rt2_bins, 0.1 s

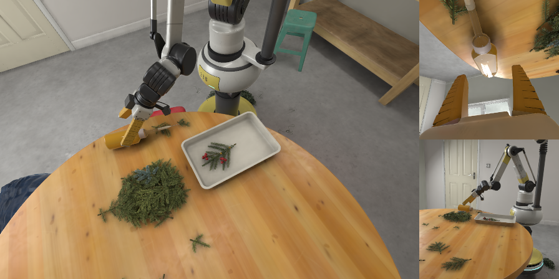R 627 58 82, 62 -33 -71, 47 89 0, 101. Camera 644 558 649, -32 -38 -87, -72 69 -4

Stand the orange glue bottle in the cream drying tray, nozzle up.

0 129 127 122 128 128 127 24
